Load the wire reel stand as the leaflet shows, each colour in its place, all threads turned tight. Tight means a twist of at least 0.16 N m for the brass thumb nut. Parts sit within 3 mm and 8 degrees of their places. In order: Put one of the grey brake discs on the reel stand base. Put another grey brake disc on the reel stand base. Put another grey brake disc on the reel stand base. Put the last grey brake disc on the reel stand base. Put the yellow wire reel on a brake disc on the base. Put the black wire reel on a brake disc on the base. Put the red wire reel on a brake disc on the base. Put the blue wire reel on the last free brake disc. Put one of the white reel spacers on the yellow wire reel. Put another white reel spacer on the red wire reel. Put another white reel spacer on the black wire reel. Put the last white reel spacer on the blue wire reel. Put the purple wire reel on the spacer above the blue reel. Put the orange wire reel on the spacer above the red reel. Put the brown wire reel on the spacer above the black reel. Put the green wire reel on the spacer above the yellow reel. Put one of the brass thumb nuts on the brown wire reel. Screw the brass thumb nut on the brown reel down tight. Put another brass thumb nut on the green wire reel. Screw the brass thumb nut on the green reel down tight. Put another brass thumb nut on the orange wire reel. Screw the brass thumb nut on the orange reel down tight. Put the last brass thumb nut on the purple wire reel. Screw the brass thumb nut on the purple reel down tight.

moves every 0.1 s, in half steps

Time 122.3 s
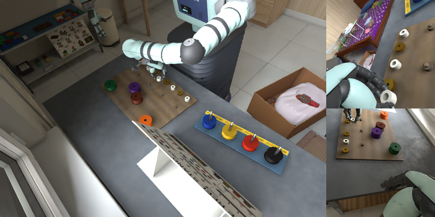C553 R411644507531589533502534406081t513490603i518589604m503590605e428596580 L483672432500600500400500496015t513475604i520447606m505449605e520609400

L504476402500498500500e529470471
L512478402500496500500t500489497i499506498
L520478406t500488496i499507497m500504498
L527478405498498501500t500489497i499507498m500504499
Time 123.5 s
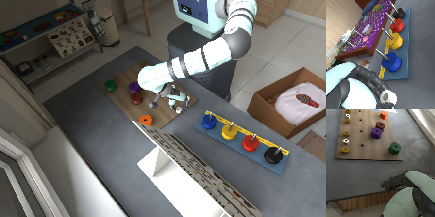C553 R411644507531589533502534406081t513490603i518589604m503590605e428596580 L507659373500600500401500489014t513475604i520447605m505449605e551589382

L585478447500498500500t501491498i499505499e569488486
L588480454t501490497i499506498e568482492
L590480460499496498500t501489497i499507498m500504499
L592476466t501488496m500505498
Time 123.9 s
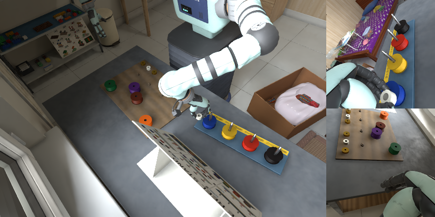C553 R411644507531589533502534406081t513490603i518589604m503590605e428596580 L526655362499600500401499487014t513475604i520447605m505449605e568585380

L595476474500498500500
L596478481500496500500
L592480486i499508498
L576492491499498498500
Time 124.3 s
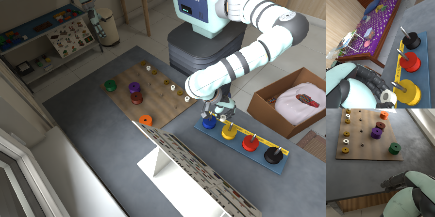C553 R411644507531589533502534406081t513490603i518589604m503590605e428596580 L547650357499600500401499485014t513474604i520447605m505449605e586581382

L554508495500496497500
L530514497t501490498i499507498m500504499
L512512499t501492498i499506498m500502499
L504506502
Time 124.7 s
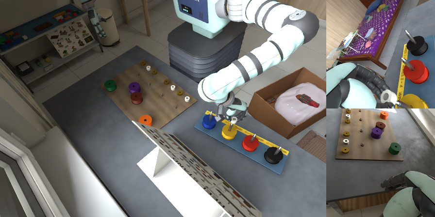C553 R411644507531589533502534406081t513490603i518589604m503590605e428596580 L555653356500600500401500483014t513475604i521447606m506449605e591581383

hold
hold
hold
L498502501
